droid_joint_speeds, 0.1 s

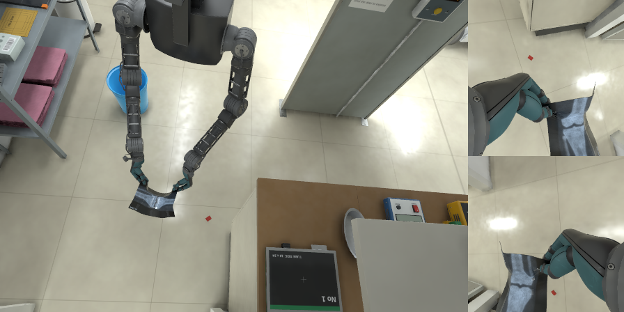R joints 10 5 -25 66 8 -43 138, 557 -90 438, 59 66 -47, 0 -58 -81, 0, tips 15 40 124, 20 51 126, 4 49 125, -12 48 122. L joints 10 9 -31 68 10 -44 145, 548 85 438, 59 -66 -48, 1 -58 81, 0, tips 15 -40 124, 22 -49 125, 5 -51 126, -13 -48 121. Torso joints 341. Base. Camera 975 282 1910, -43 4 -90, -21 97 15

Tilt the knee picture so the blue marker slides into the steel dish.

[0.03, -0.01, -0.01, -0.07, 0.01, 0.04, 0.00, 1.00, 0.000, 0.000, 0.000, 0.000, 0.000, 0.000, 0.000, 0.000, 0.000, 0.000, 0.000, 0.000, 0.04, -0.04, 0.01, -0.12, 0.00, 0.07, -0.03, 1.00, 0.000, 0.000, 0.000, 0.000, 0.000, 0.000, 0.000, 0.000, 0.000, 0.000, 0.000, 0.000, -0.013, 0.000, 0.000, 0.00]
